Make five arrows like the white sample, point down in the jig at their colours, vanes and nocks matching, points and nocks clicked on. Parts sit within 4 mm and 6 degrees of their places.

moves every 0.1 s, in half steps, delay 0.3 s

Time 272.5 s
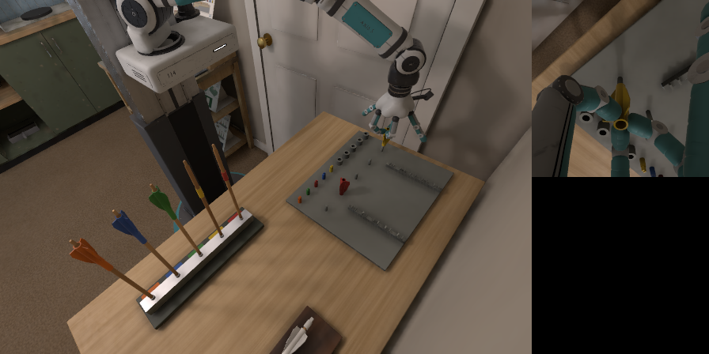C550 R577653417500600499428500430009t500488632i601467639m508510632r493510632l396466637e492537436

R423436437508498512500m498497498l506502503
R411440432509496514500
R407444430509496514500i497501501l505501502
R407444430509498511500i496501502l502501501
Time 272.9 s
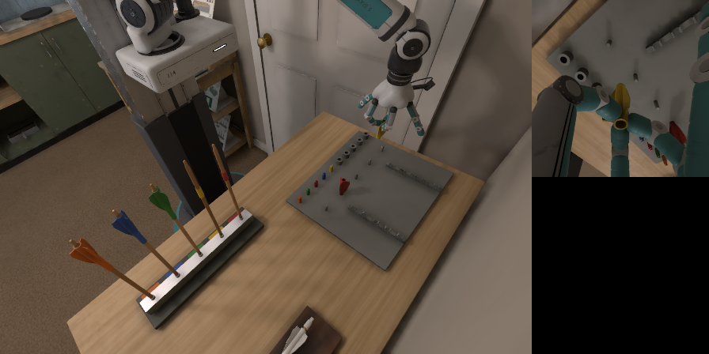C550 R565638407494600504429498430009t500488632i599468640m508510633r493510633l403468641e485523430

R407444433509500508500
R407442433509498508500i496501502
R404442433509498505500
R404442433509500502500
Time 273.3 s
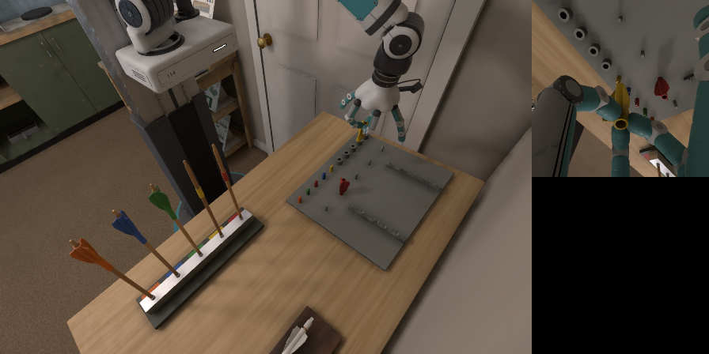C550 R546626392486599511430498428009t500488632i596469642m508510633r493510633l407470643e476511423

R404442436507500501500
R404442439504500501500
R403442441504500498500
R402442439503500497500
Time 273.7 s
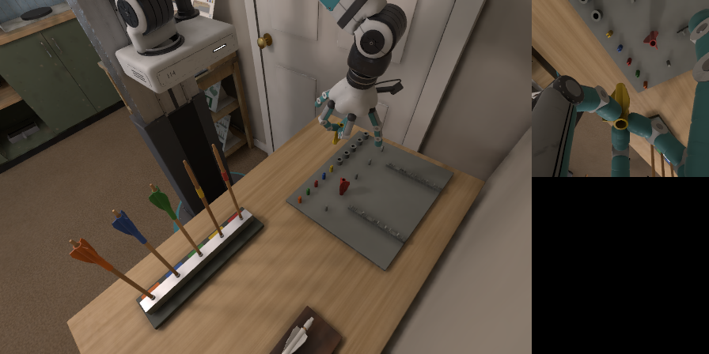C550 R526614378485597517431501428009t500488632i593470643m508510633r493510633l407470643e463500417

R400442441501500496500
R402442442500500494500
R400440444497500495500
R399440445495500493500
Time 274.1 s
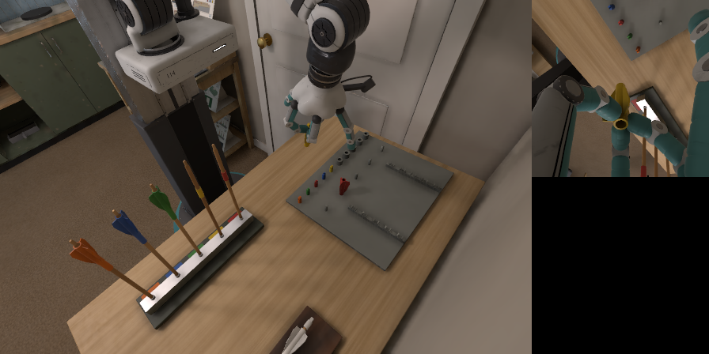C550 R505602365488597519431505428009t500488632i593470643m508510633r493510633l407470643e449490415

R401440446493502493500
R401442449491502492500
R398442452490500494500
R394442457488500495500
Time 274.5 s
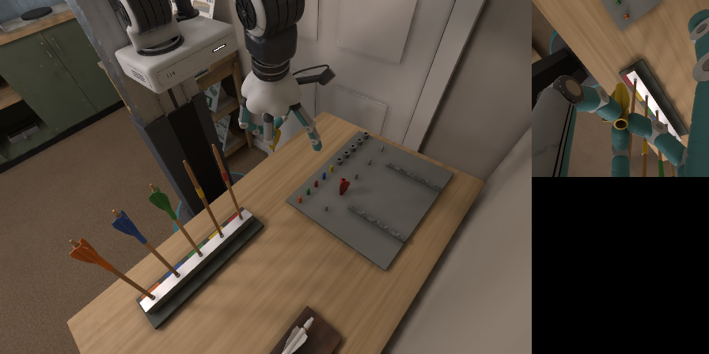C550 R484589353494599515431507428009t500488632i593470643m508510633r493510633l407470643e435481417

R393442464488502495500
R393446469487502497500
R405458477489502498500
R423470485490500499500
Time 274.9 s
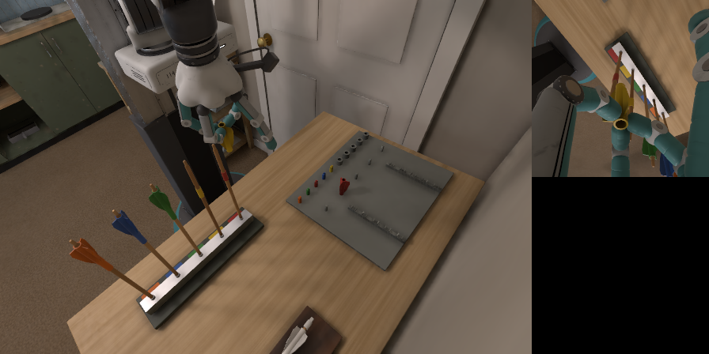C550 R462577343499600507431505428009t500488632i593470643m508510633r493510633l407470643e422475423

R447486493494500500500
R470494498496500502500
R487500499m496497497
hold
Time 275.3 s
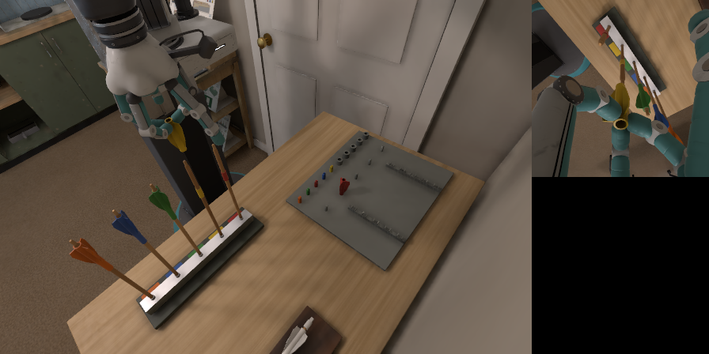C550 R445571339501600500430501428009t500488632i593470643m508510633r493510633l407470643e415472429

hold
hold
hold
hold
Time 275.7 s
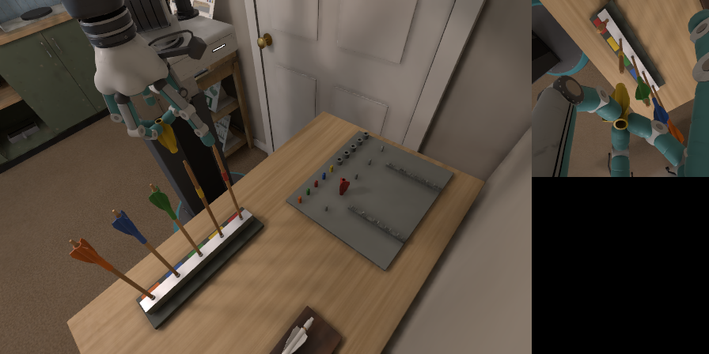C550 R444571339500600499430500428009t500488632i593470643m508510633r493510633l407470643e415472430

R500498503
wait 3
R501506501
R507512501500498500500
R511520502
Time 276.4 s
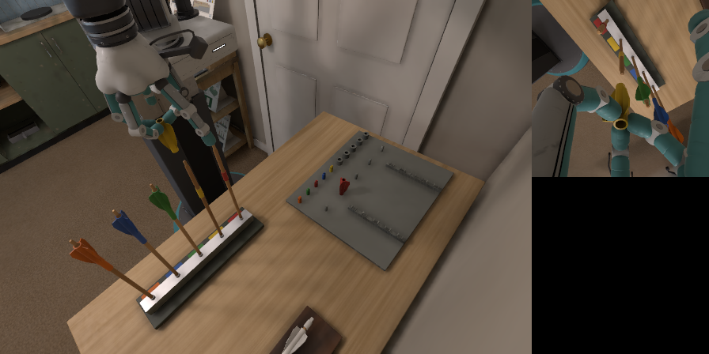C550 R444571339500600499430500428009t500488632i593470643m508510633r493510633l407470643e415472430

R510526501500498503500
R504528501
R501526501500498500500
R499526501
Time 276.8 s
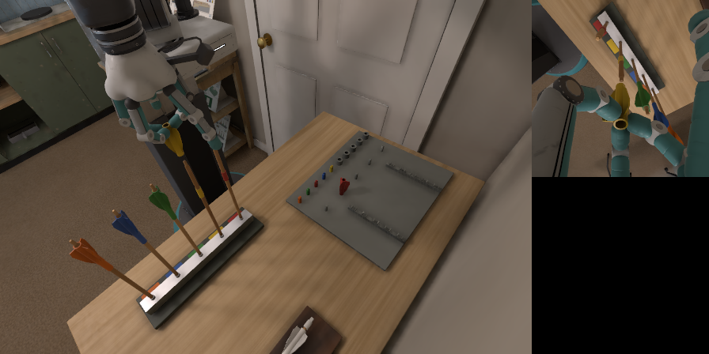C550 R446575339499600500431499428009t500488632i593470643m508510633r493510633l407470643e416473428

R499530501
R496538502
R497546500
R497554500
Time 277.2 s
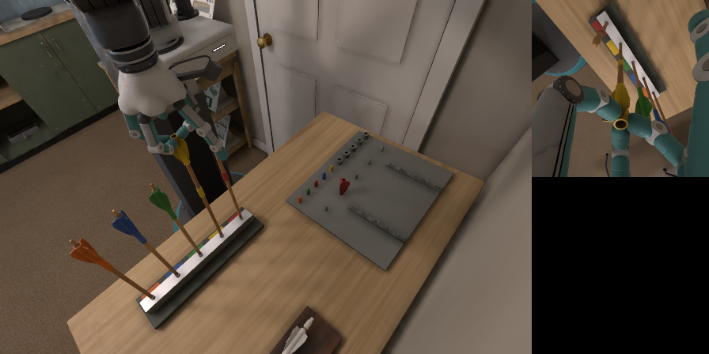C550 R447582339499600500432499427009t500488632i593470643m508510633r493510633l407470643e417474425

R499556501
R497548503
R497538503
R497526503
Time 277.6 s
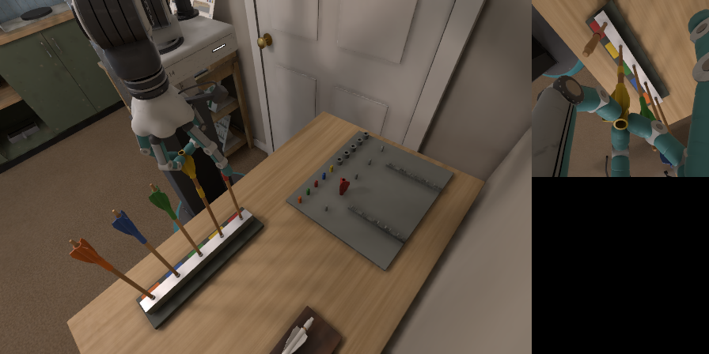C550 R447593339499600500432499427009t500488632i593470643m508510633r493510633l407470643e419476420

R499514501
R497504500
hold
hold
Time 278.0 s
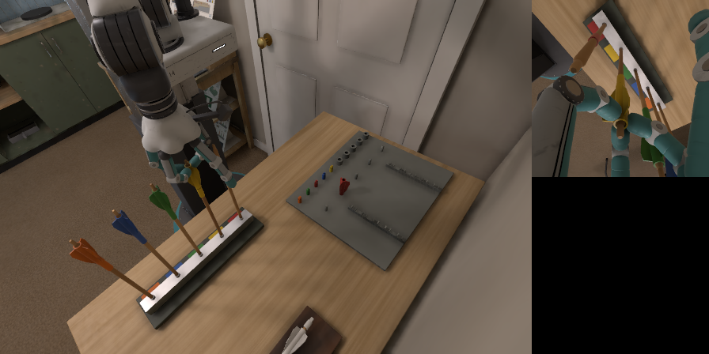C550 R447599339499600500432499427009t500488632i593470643m508510633r493510633l407470643e420477417

Rr503499498
Rt500502499m497498498r503499499
R499498501t500501499m499499499r501500499
Rt500499500m501500500r499500500
R499496501m501501500
R499494501t500499500r499501500
R499486501t500499500m501501500
R499472501t500497500m502503500r498503500
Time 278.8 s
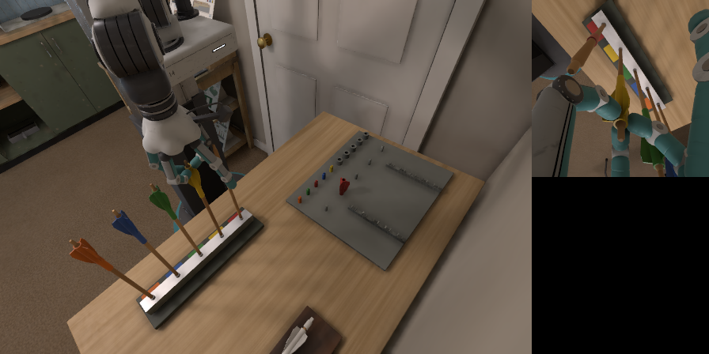C550 R447599339499600500432499427012t500486633i593470643m509511633r492511633l407470643e420478417

R500456503t500495500i507498496m503504500r497504500l493498496
R504446504i513496492m502504500l487496492
R522452506501498501500i515495490l485495490
R544466507501496501500i513496491m500501500l487496491
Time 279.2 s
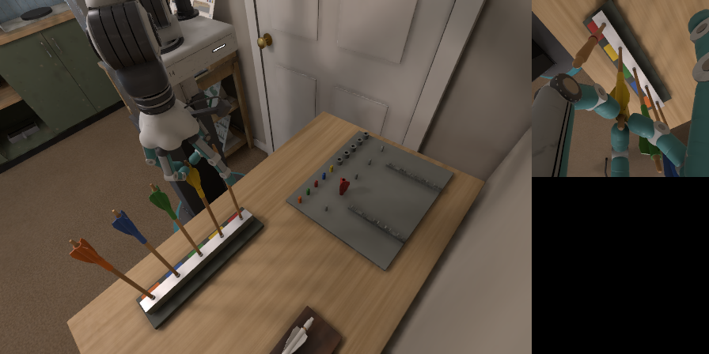C550 R447594339499600500432499427017t500484633i594470643m510513633r490513633l406470642e419476420

R569498513504494501500t500499500i508497493r500501500l492497493
R589526520506494502500i505498496m500501500r500501500l495498496
R598550525506494502500
R599562530506496502500i502499498l497499497
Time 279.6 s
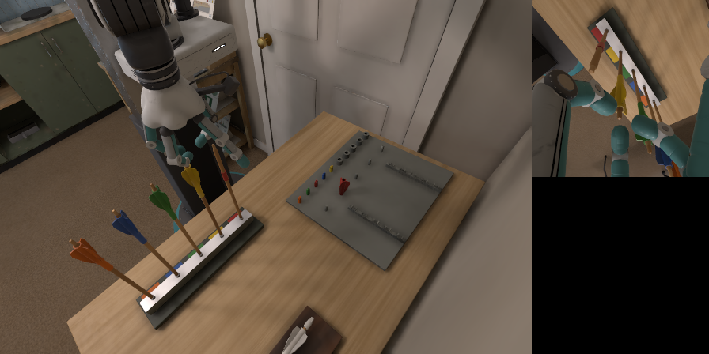C550 R456587340498600501434500425022t500481633i610464632m511516633r489515633l389464631e422476422

R597568535506498502500
R594570538503498503500
R593572540501500501500
R592572541
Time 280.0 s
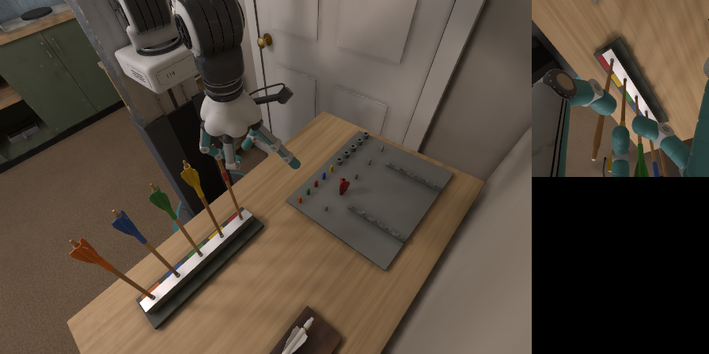C550 R478600347495600506436501423024t500480633i612463629m511516633r489516633l389464631e434482415

R592572541500502500500
R590572543499504499500
R590572543497504497500
R589570544496504496500
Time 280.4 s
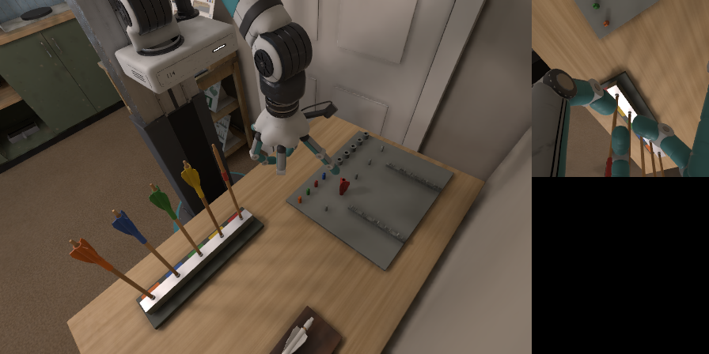C550 R498616355493600507435500424024t500480633i613463629m511516633r489516633l389464631e448492411

R591570546495504493500
R589568547495506493500
R583568545494506492500
R572568540494504492500
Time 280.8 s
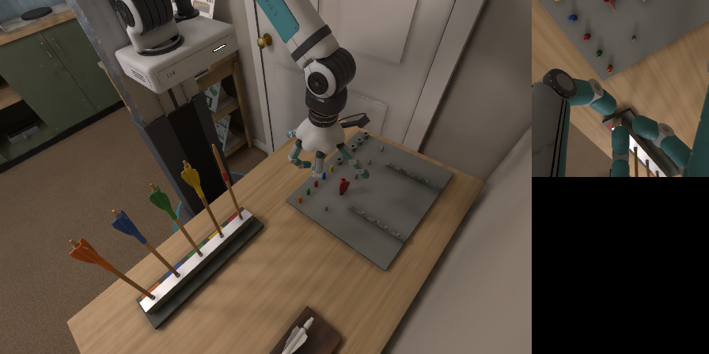C550 R518632365495600504433499426024t500480633i613463629m511516633r489516633l389464631e462503411

R551562530495504493500
R534552519
R515536510
R502522504500500497500
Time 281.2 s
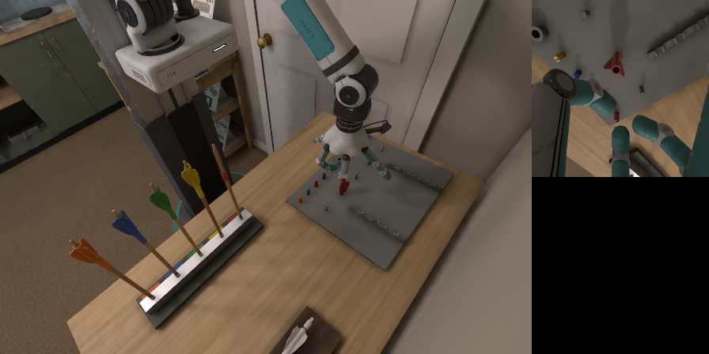C550 R534647373498600501430499428024t500480633i613463629m511516633r489516633l389464631e473514413

R496510499
hold
hold
hold
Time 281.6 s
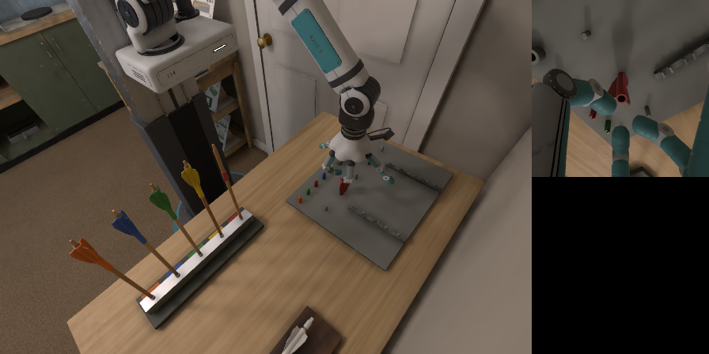C550 R537653375499600500430500429024t500480633i613463629m511516633r489516633l389464631e475519413

hold
hold
R497496497
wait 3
R497504500
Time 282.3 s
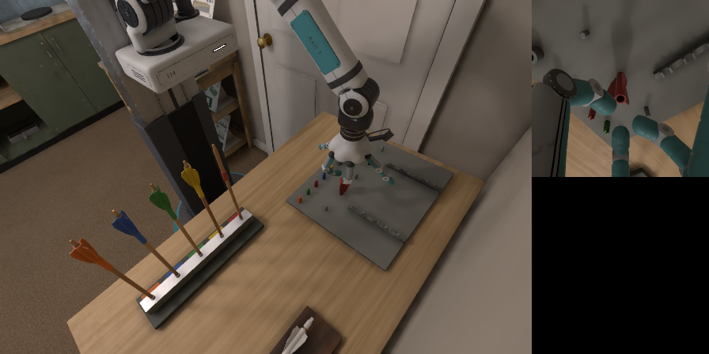C550 R537653374500600500430500429024t500480633i613463629m511516633r489516633l389464631e475518413

R497514500
R496524502
R496532502499498499500
R496534502
R496530502
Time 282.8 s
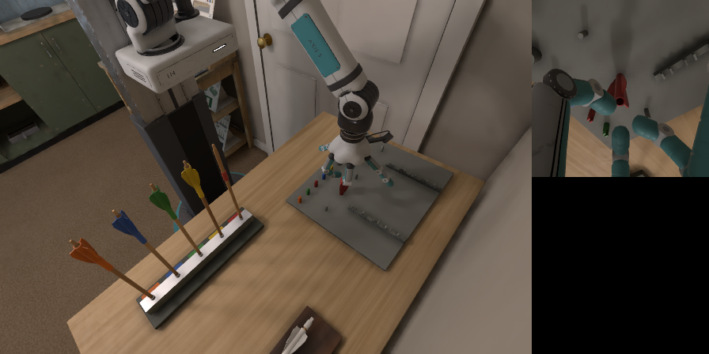C550 R537656374500600500430500429024t500480633i613463629m511516633r489516633l389464631e476521412

R497520500
R499510499t500502500m499498500r501498500l498499498
R499504499t500505500m497495500r503495500
Rt500505500
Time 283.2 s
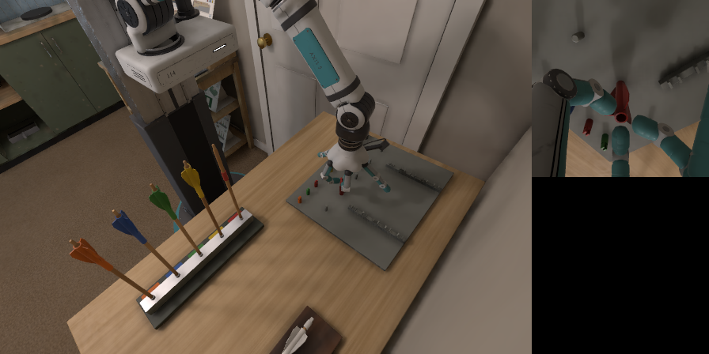C550 R536663375500600500431500428024t500480633i613463629m511516633r489516633l389464631e477525411

Rt500505500m497495500r503495500
R497498500t500505500m497495500r503495500
Rt500505500m497495500r504495500
Rt500501499m499499499r501499499
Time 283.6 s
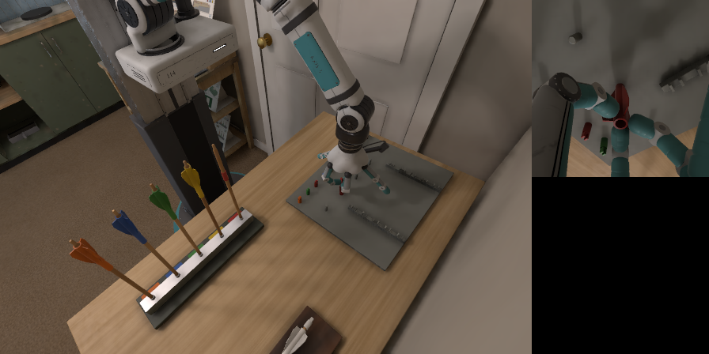C550 R536664375500600500431500428013t500485633i613463629m509512633r491512633l388463630e478526411

R497498500t500503497i498501502m498498497r502498497l501500501
R497492500t500505495i494502505m497496495r503497495l504502504
R497480500t500504496m497497496l508503507
R497458500i494502505
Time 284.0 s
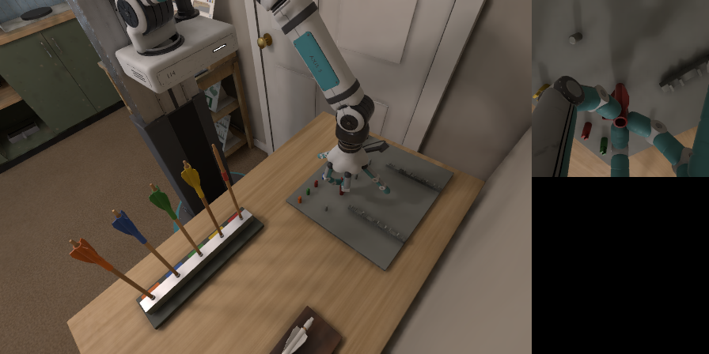C550 R536664375500600499431500428010t500487633i613463629m508510634r492510634l388463630e478526411

R496440499t500503498i494502505m498498498r502498498l507502506
R486422495501500501500i494502505l506502504
R472410489503500503500i494502504
R452404482504500504500i494502504l502501501
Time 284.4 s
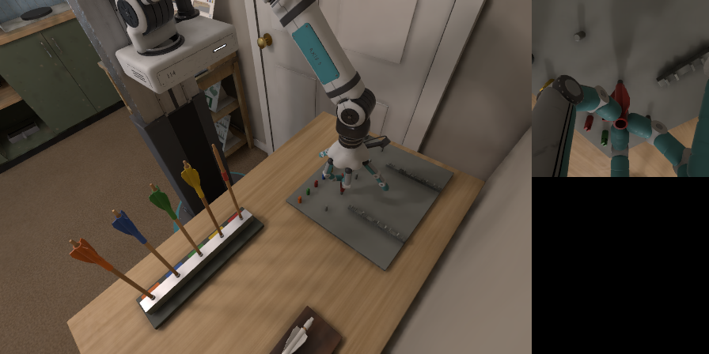C550 R536656375500600499431500428009t500487632i606465635m508510632r492510632l395466636e476520412

R433404476506500505500i494502504
R420404469507500507500i493502504
R413406468509500505500
R410406468507500504500
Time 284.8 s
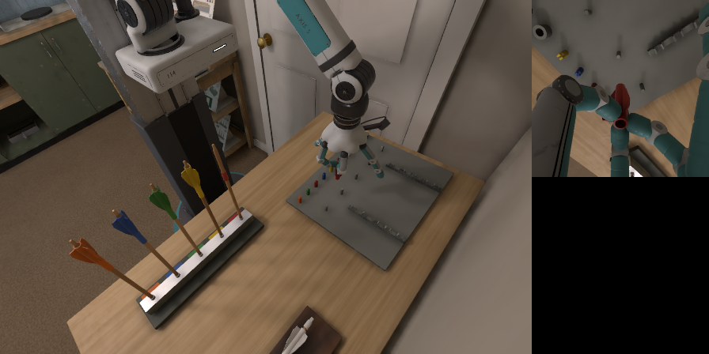C550 R527636371498600502431500428009t500487632i599468640m508510632r492510632l403469642e466505413

R407406469506500502500
R409406470
R408408471504500501500
R408408474503500500500
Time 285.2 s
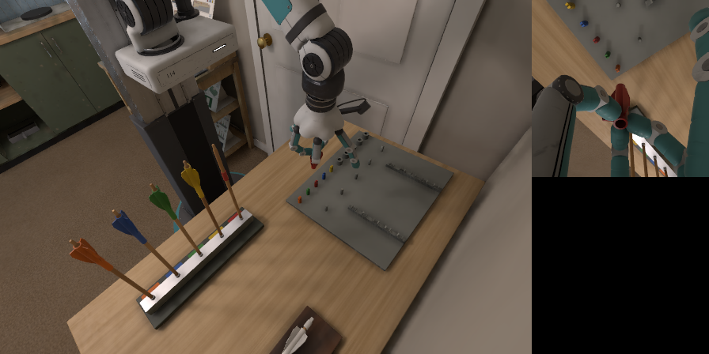C550 R509616364496600507431502428009t500487632i594469643m508510632r492510632l403469642e451491415

R408406474
R408406474497500497500
R406408476496500496500
R404410479494500498500
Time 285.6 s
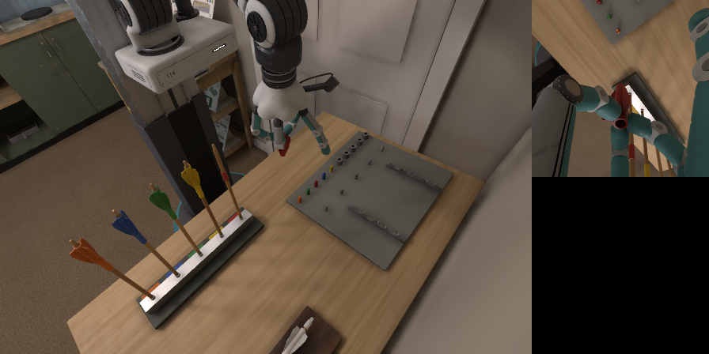C550 R489596359497600508431504428009t500487632i593469643m508510632r492510632l403469642e436480420

R404414482493502499500
R411432485493502499500
R424452489493500499500
R447474493496500502500
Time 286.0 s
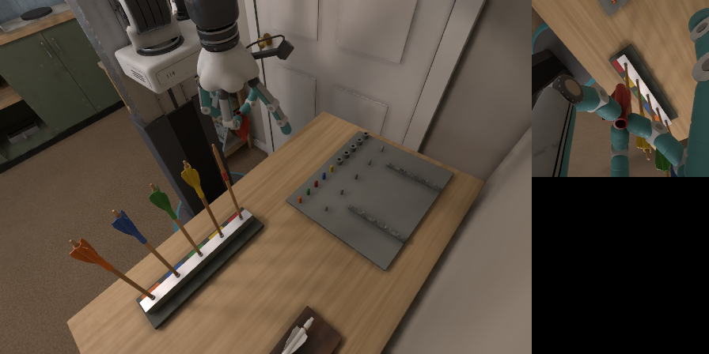C550 R469577354500600504430503428009t500487632i593469643m508510632r492510632l403469642e421473431

R469488496
hold
hold
R497498500
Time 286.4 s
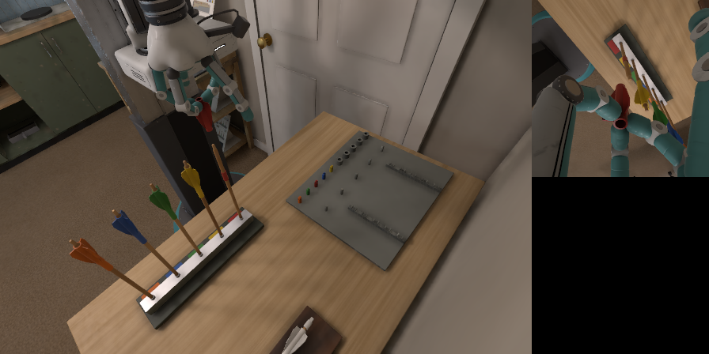C550 R458571352501600500430501428009t500487632i593469643m508510632r492510632l403469642e416470437

hold
R497500500
R500504497
R502508494499498499500
R506514490499496499500
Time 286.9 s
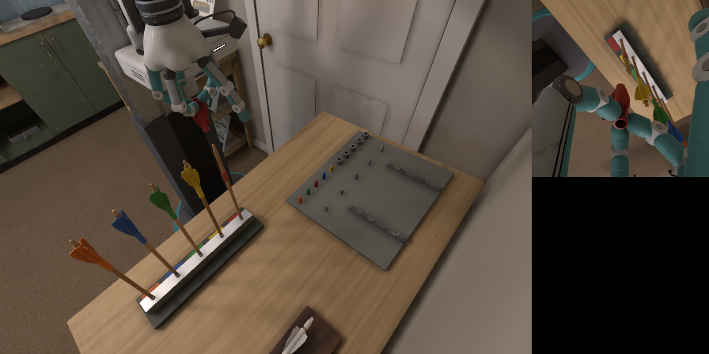C550 R457571352500600500430500428009t500487632i593469643m508510632r492510632l403469642e416470437

R506522487500494500500
R505524488
R501522493
R499522499499498499500
